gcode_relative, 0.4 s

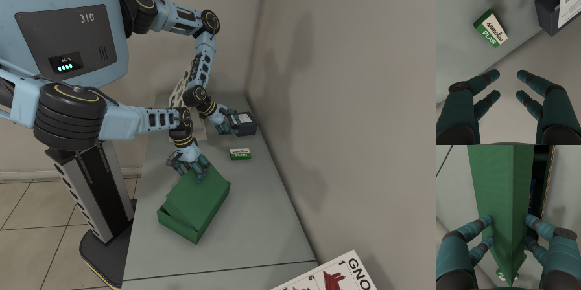R 383 118 939, 31 2 -95, -95 -7 -31, 44, tips 18 -30 131, 19 31 131, -19 31 131, -19 -30 130. L 379 389 988, 53 52 -67, -25 85 46, 24, tips 18 20 131, 19 -20 131, -19 -21 131, -19 20 131. Base. Camera 684 -289 1524, -36 66 -66, 84 54 8

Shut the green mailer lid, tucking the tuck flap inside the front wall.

T1 G91 G1 X-2.0 Y-0.4 Z-3.1 A0.0 B-1.6 C-0.1 S27.2
T1 M100 (thumb) -0.1 4.7 -1.0
T1 M100 (index) 0.0 -5.4 -0.9
T1 M100 (middle) 0.0 -5.5 -0.9
T1 M100 (ring) 0.0 6.1 -1.0
T2 G91 G1 X-55.9 Y65.6 Z-23.4 A14.8 B18.1 C18.3 S24.3
